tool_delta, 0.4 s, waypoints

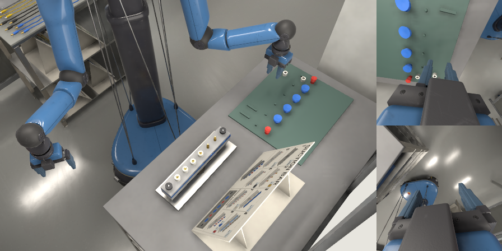R -500 1063 516, 0 100 0, -96 0 -27, 94. L 314 1078 945, -1 100 -1, -74 0 67, 33. Base. Camera 1207, -3 84 54, 100 4 0

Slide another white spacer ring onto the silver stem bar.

R500500500 L391500537500499500500 B500500500
